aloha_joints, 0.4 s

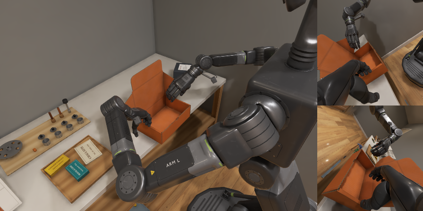R joints 50 47 -64 104 82 -42 -52, 466 -96 950, 38 15 -91, 2 98 18, 71, tips 14 4 125, 21 90 125, 4 90 125, -12 91 122, -27 90 109. L joints 45 42 -43 90 90 -80 -56, 448 182 945, -3 -2 -100, -4 100 -2, 63, tips 15 -8 125, 21 -85 126, 4 -86 125, -12 -89 121, -28 -90 108. Torso joints 381. Base. Camera -68 613 1639, 53 -56 -64, -75 -66 -5
[0.778, 0.731, -0.749, 1.572, 1.568, -1.402, -0.972, 0.65, 0.015, -0.008, 0.125, 0.021, -0.085, 0.126, 0.004, -0.086, 0.125, -0.012, -0.089, 0.121, -0.028, -0.090, 0.108, 0.875, 0.827, -1.115, 1.822, 1.427, -0.740, -0.900, 0.74, 0.014, 0.004, 0.125, 0.021, 0.090, 0.125, 0.004, 0.090, 0.125, -0.012, 0.091, 0.122, -0.027, 0.090, 0.109, 0.381, 0.000, 0.000, 0.000]

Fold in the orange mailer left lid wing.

[0.778, 0.731, -0.750, 1.573, 1.566, -1.401, -0.971, 0.70, 0.015, -0.006, 0.125, 0.021, -0.089, 0.126, 0.004, -0.088, 0.126, -0.012, -0.089, 0.121, -0.027, -0.088, 0.109, 0.935, 0.730, -1.172, 1.777, 1.298, -0.814, -0.884, 0.89, 0.015, -0.003, 0.125, 0.021, 0.096, 0.125, 0.004, 0.096, 0.125, -0.012, 0.097, 0.122, -0.028, 0.098, 0.105, 0.381, 0.000, 0.000, 0.000]
